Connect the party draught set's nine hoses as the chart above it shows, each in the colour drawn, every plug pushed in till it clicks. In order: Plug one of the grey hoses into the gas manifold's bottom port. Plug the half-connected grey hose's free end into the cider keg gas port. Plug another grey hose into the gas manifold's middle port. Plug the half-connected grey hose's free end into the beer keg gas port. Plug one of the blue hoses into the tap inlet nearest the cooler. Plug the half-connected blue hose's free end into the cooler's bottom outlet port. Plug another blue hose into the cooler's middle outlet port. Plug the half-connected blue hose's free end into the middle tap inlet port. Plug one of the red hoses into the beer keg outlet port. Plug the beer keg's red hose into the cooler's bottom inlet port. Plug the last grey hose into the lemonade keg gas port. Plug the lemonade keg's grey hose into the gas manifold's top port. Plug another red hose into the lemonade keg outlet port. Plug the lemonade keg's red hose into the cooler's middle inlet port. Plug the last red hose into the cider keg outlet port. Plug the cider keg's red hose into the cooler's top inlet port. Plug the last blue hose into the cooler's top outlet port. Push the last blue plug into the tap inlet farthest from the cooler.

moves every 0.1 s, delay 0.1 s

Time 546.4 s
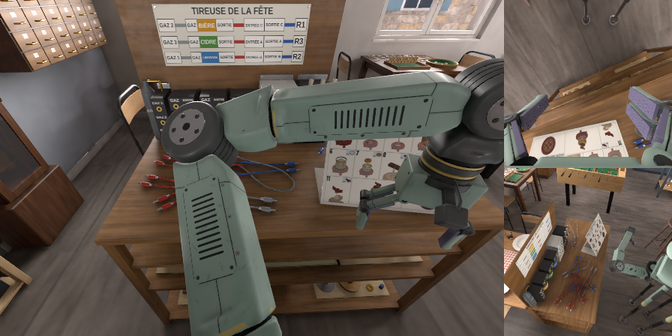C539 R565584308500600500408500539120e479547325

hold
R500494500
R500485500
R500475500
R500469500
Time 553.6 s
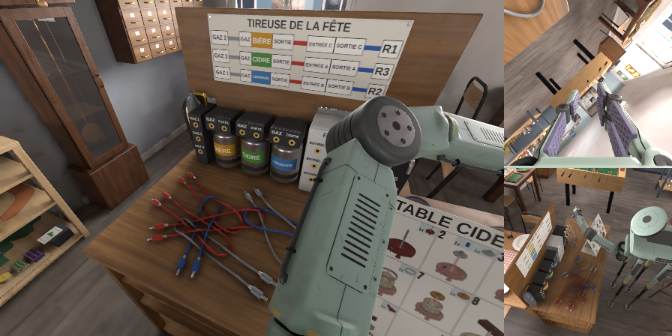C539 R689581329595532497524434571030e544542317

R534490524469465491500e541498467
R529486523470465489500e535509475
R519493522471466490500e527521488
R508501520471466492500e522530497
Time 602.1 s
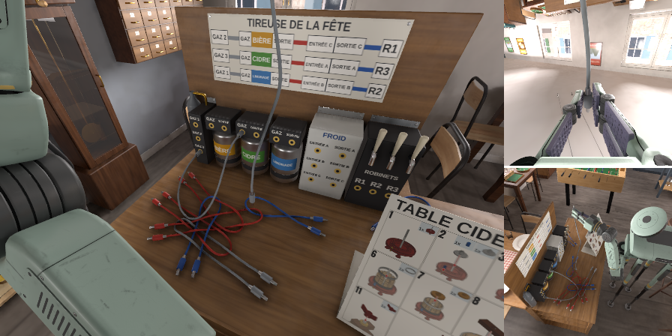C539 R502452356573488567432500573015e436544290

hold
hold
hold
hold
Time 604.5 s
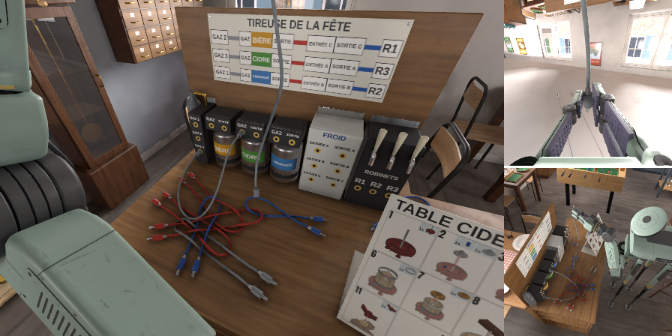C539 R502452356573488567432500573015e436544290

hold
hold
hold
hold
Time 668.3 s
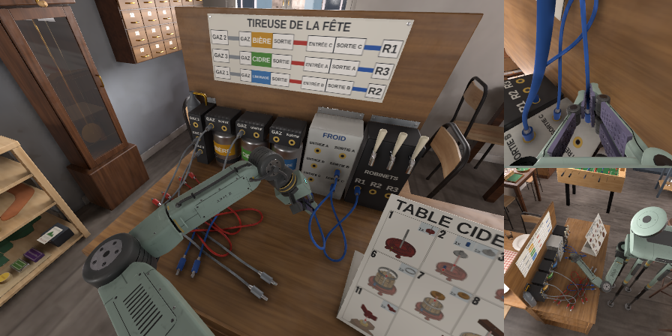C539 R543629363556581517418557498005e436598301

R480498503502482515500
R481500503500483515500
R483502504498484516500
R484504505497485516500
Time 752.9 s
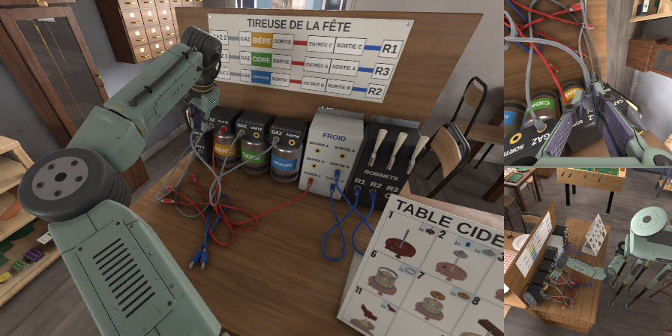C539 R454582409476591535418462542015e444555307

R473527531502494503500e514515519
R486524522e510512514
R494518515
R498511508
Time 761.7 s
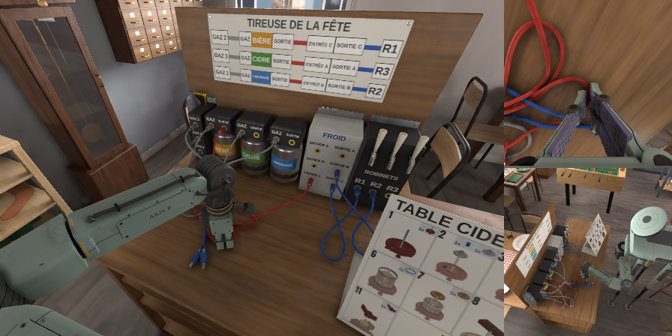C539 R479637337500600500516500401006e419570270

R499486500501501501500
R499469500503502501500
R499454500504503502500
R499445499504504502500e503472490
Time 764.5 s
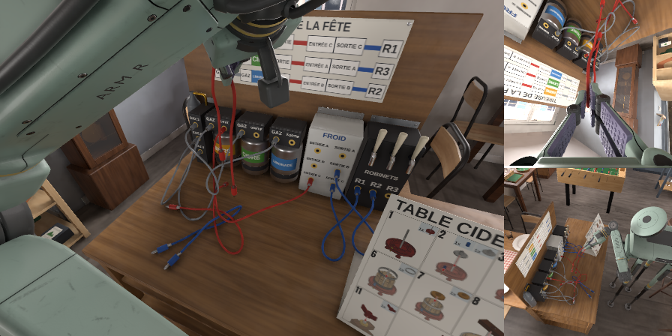C539 R490522337477553581410520461005e431541278

hold
hold
hold
hold
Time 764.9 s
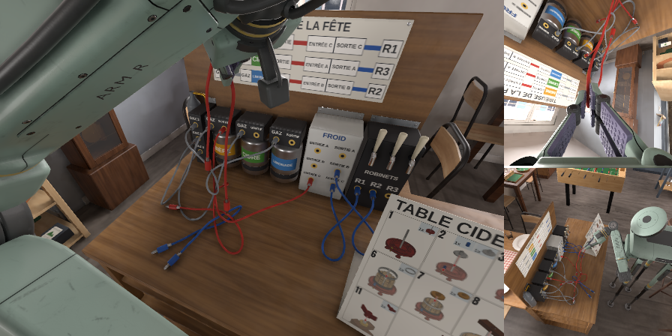C539 R490522337477553581410520461005e431541278

hold
hold
hold
hold
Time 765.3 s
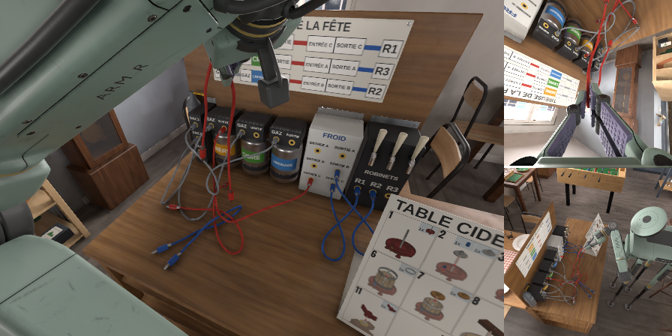C539 R490522337477553581410520461005e431541278

hold
hold
hold
hold
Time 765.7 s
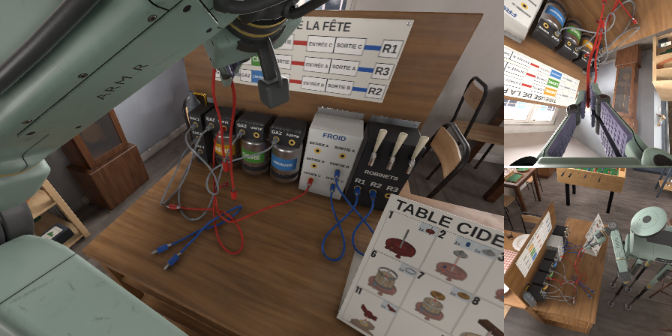C539 R490522337477553581410520461005e431541278

hold
hold
hold
hold
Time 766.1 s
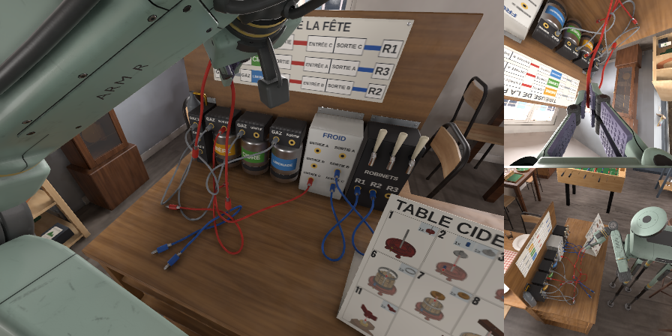C539 R490522337477553581410520461005e431541278

hold
hold
hold
hold
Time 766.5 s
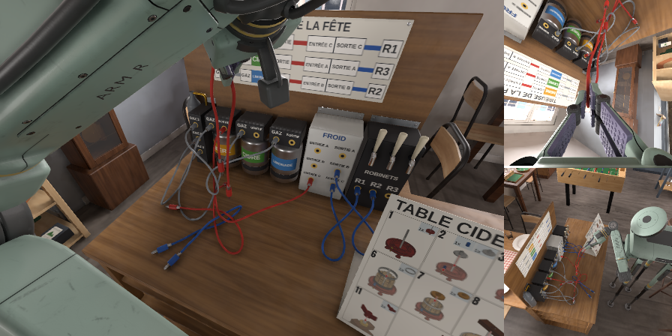C539 R490522337477553581410520461005e431541278

hold
hold
hold
hold
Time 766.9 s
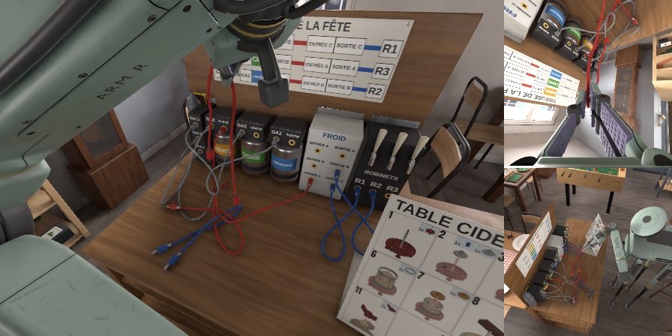C539 R490522337477553581410520461005e431541278

hold
hold
hold
hold
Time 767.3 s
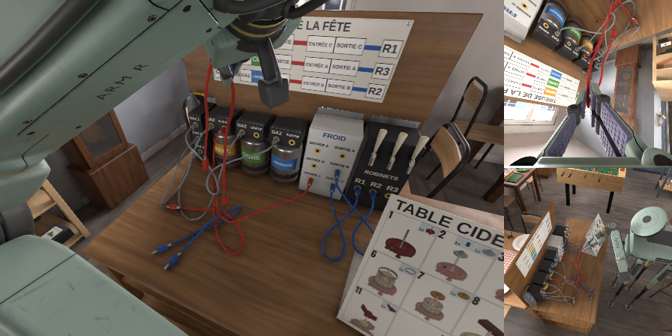C539 R490522337477553581410520461005e431541278

hold
hold
hold
hold
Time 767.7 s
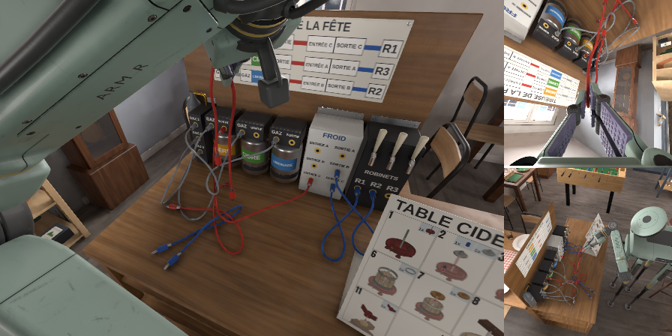C539 R490522337477553581410520461005e431541278

hold
hold
hold
hold
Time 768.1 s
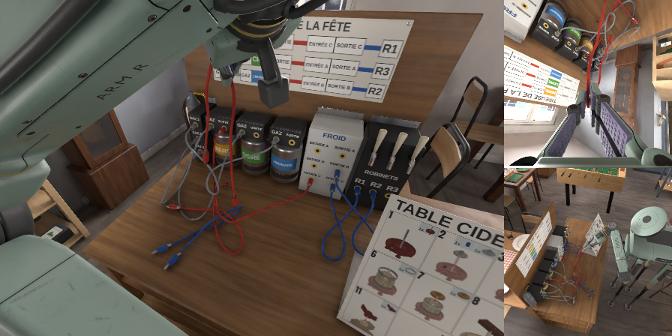C539 R490522337477553581410520461005e431541278

hold
hold
hold
hold
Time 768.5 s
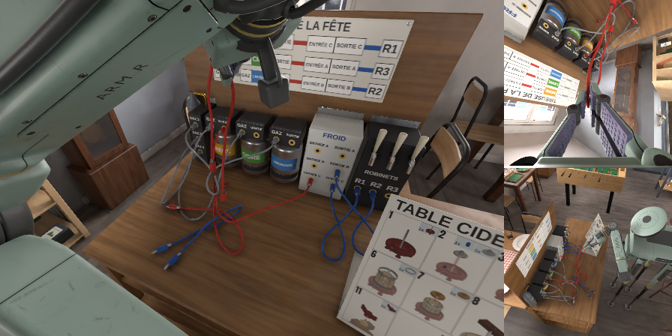C539 R490522337477553581410520461005e431541278

hold
hold
hold
hold
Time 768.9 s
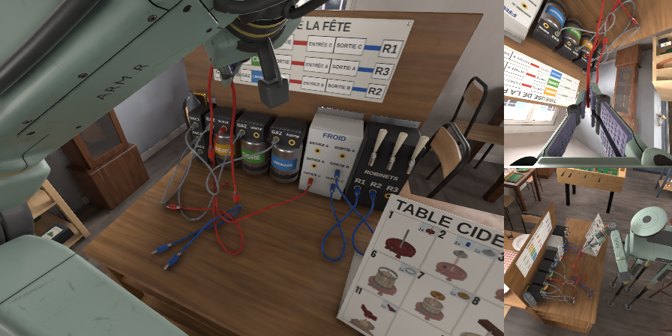C539 R490522337477553581410520461005e431541278

hold
hold
hold
hold
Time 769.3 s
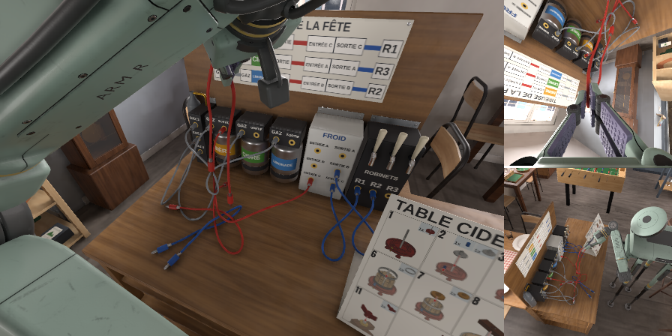C539 R490522337477553581410520461005e431541278

hold
hold
hold
hold
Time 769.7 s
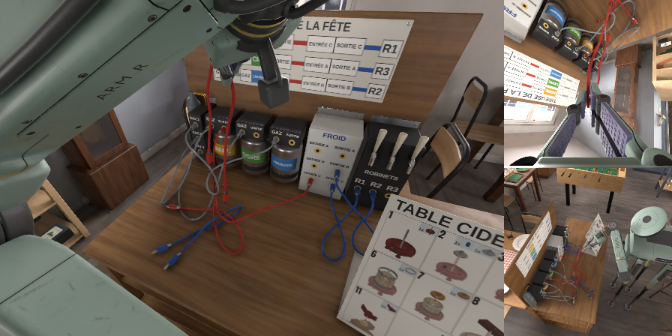C539 R490522337477553581410520461005e431541278

hold
hold
hold
hold
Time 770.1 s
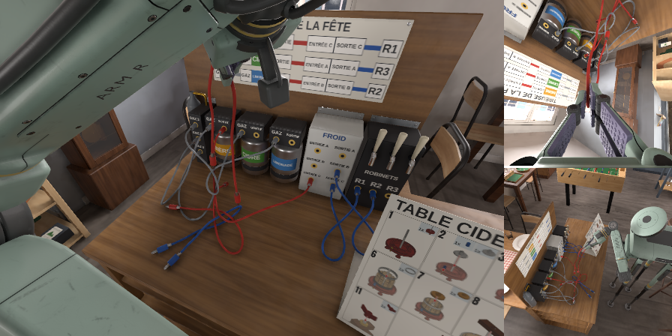C539 R490522337477553581410520461005e431541278

hold
hold
hold
hold
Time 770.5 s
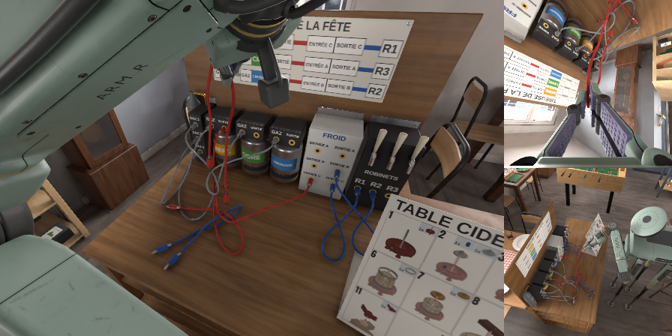C539 R490522337477553581410520461005e431541278

hold
hold
hold
hold
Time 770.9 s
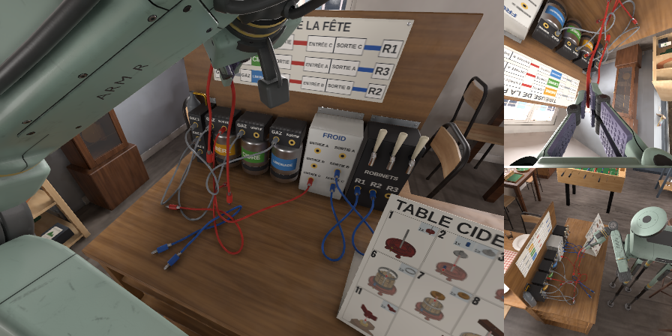C539 R490522337477553581410520461005e431541278

hold
hold
hold
hold
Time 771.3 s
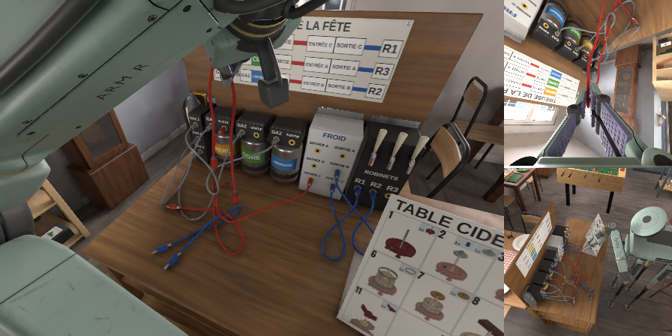C539 R490522337477553581410520461005e431541278

hold
hold
hold
hold
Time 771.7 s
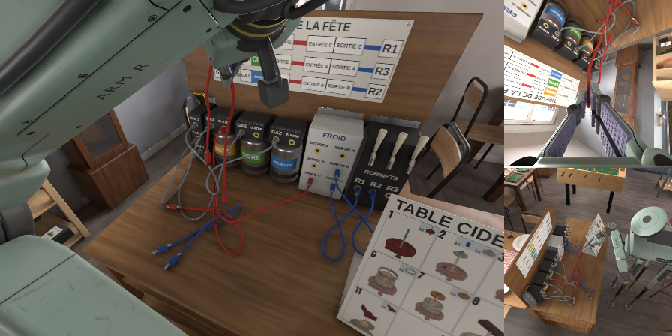C539 R490522337477553581410520461005e431541278

hold
hold
hold
hold
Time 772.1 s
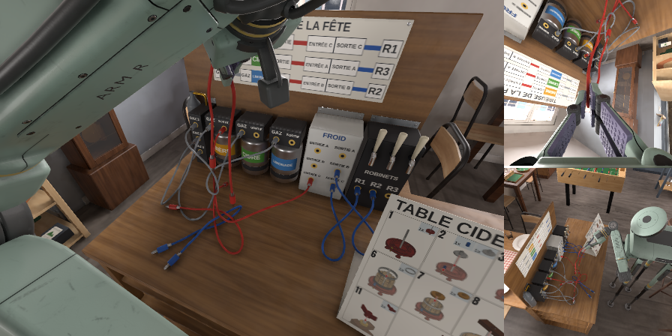C539 R490522337477553581410520461005e431541278

hold
hold
hold
R503502499500502501500
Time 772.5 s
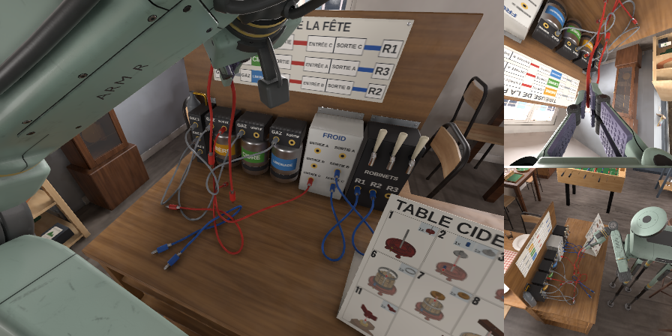C539 R490522337477553581410520461005e431541278

R507503497500504503500
R514506493499508506500
R521508489498511509500
R526510487498514510500
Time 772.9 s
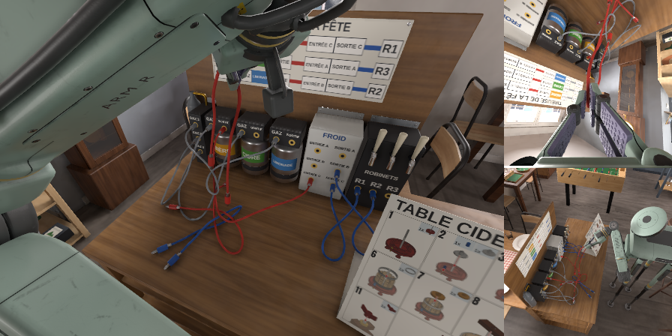C539 R495524335481553583405512470005e431541279

R527510487498514511500
R527510487498515511500
R527511487499515511500
R525513487499516511500e504501508
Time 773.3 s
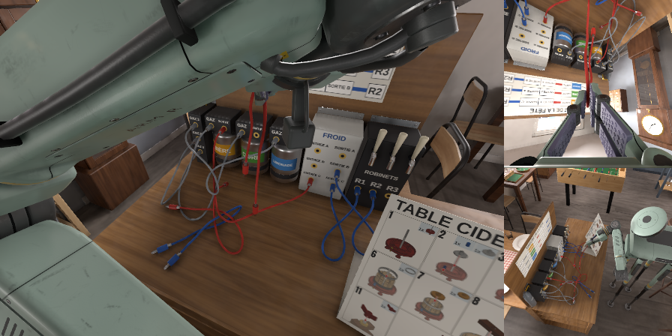C539 R506529329490552585401497490005e434541284

R525517487497517511500e502501505
R522524486493518512500e498500496
R519531487490519513500e493501487
R513534488490519513500e489502479
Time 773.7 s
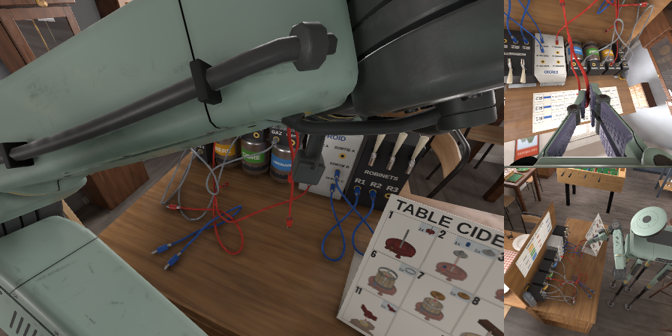C539 R515538324501558582403479516005e433540282

R509532490491518513500e488503479
R504529493493517512500e489511490
R499527496494516512500e491519502
R494528498493515512500e491521502
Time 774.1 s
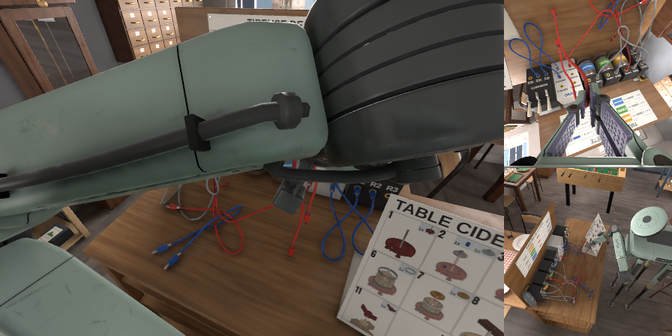C539 R518550321509567574415466541005e429545278

R489531499492513513500e489515489
R479535502489508513500e486514482
R469540505485505512500e486512473
R462544508482502509500e485519476
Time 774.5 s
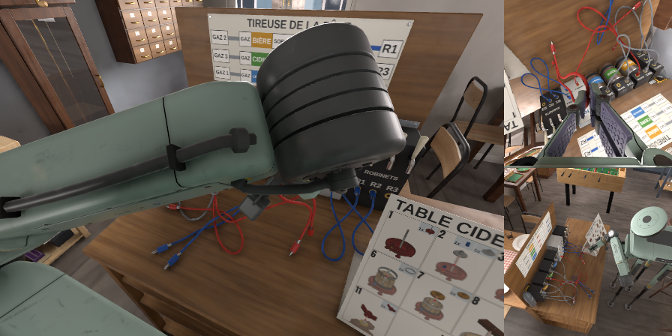C539 R510565322505579561429459558005e424551272

R458545509482501507500e486519472
R453544511483500505500e487521471
R450541513484500503500e489524475
R450541514485500503500e492516475
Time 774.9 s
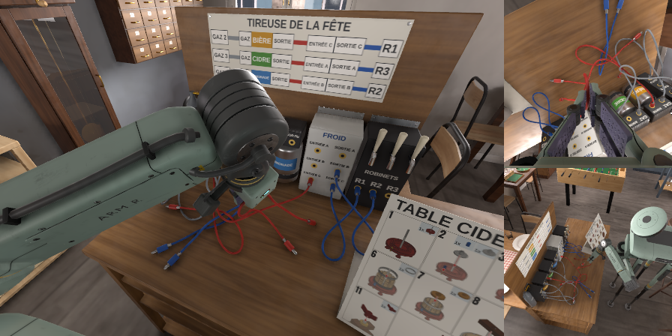C539 R494581325500591542433468567005e419558263

R450544514486501504500e495511478
R453545513488501505500e496512486
R456546513489501504500e496518494
R461544511490501503500e497519498
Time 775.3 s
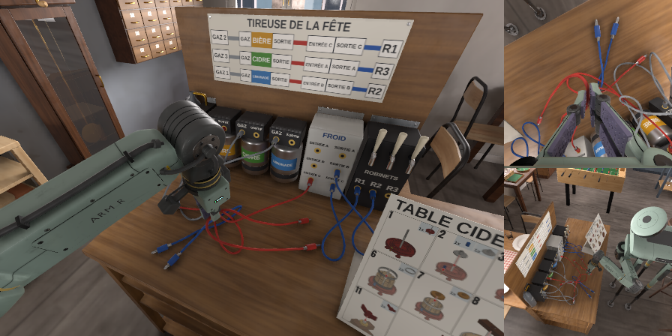C539 R472602332496598521436481574005e416567255

R468538509491501501500e498516500
R474530507492500499500
R476527506492500498500
R477527506493500498500
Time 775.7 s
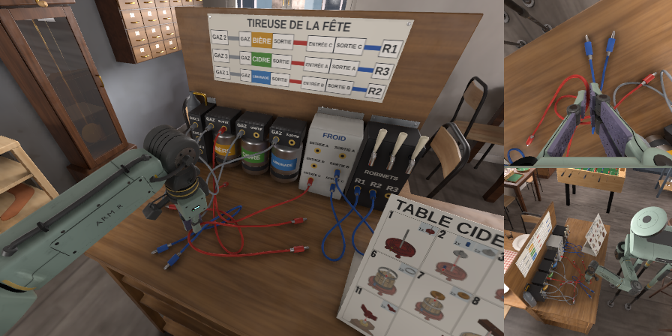C539 R460616335497600509436492577005e415574255

R479528505493500499500
R482529505495500499500
R486528504497500499500e500511501
R491522503
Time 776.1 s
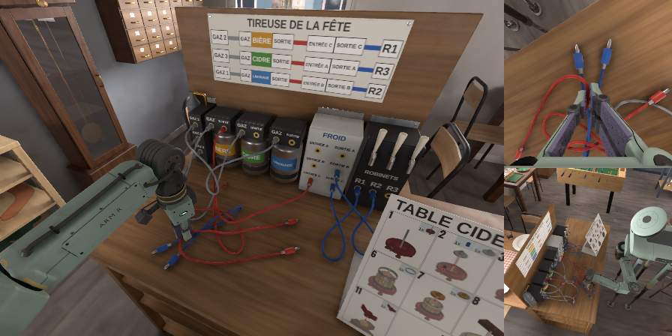C539 R453627337500600501436499577005e415579256

R495514501499500500500
R497507500
R499502500500500500500
hold
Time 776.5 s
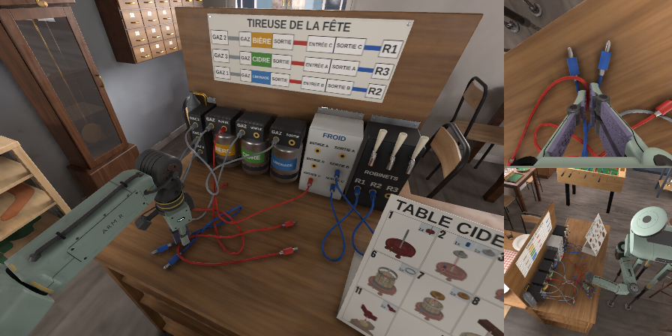C539 R451632337500600500436500577005e415582255

hold
hold
hold
R500499500
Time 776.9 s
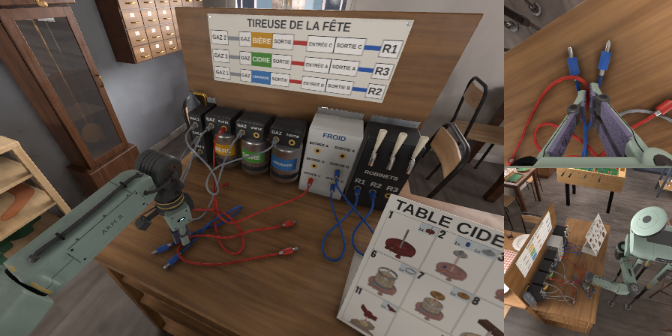C539 R451632337500600500436500577005e415582255

hold
hold
hold
R500500500500500500524
hold
